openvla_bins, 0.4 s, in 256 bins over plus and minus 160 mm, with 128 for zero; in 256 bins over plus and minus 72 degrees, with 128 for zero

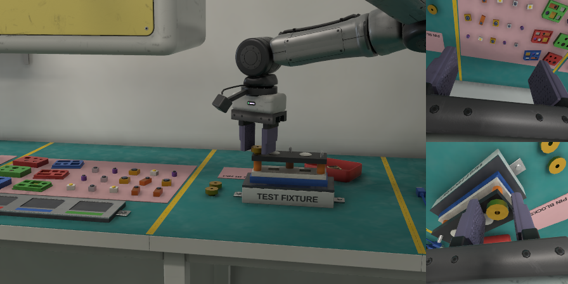R 89 6 1138, 0 98 22, -80 -13 58, 37. L -195 -186 1148, 0 97 22, -98 -4 18, 94. Base. Camera 369, 0 -97 -22

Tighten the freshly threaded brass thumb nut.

128 128 129 128 41 108 101 128 128 128 128 128 128 255 128 128 128
